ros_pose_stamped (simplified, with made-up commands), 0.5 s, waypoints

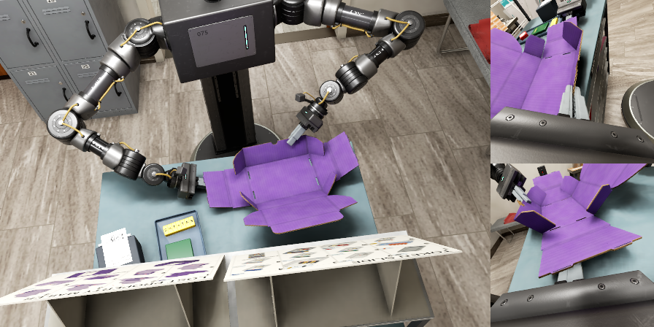R 516 -139 14, 21 89 -41, 97 -22 0, 0. L 436 142 53, 35 -77 -54, -84 0 -54, 3. Base. Camera 1301 -113 1279, -55 6 -83, 23 97 -8
right_pose: {position: {x: 0.5158, y: -0.1390, z: 0.0144}, orientation: {x: -0.656, y: -0.523, z: -0.427, w: 0.338}}
right_gripper: {position: 0.0000}
left_pose: {position: {x: 0.4362, y: 0.1424, z: 0.0526}, orientation: {x: 0.528, y: -0.700, z: 0.469, w: 0.107}}
left_gripper: {position: 0.0025}
base: {forward: 0.0000, left: 0.0000, turn_left: 0.000}

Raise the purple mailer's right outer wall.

right_pose: {position: {x: 0.5182, y: -0.0875, z: 0.0471}, orientation: {x: -0.655, y: -0.524, z: -0.427, w: 0.338}}
right_gripper: {position: 0.0002}
left_pose: {position: {x: 0.4382, y: 0.1418, z: 0.0432}, orientation: {x: 0.531, y: -0.706, z: 0.457, w: 0.107}}
left_gripper: {position: 0.0000}
base: {forward: 0.0000, left: 0.0000, turn_left: -0.001}
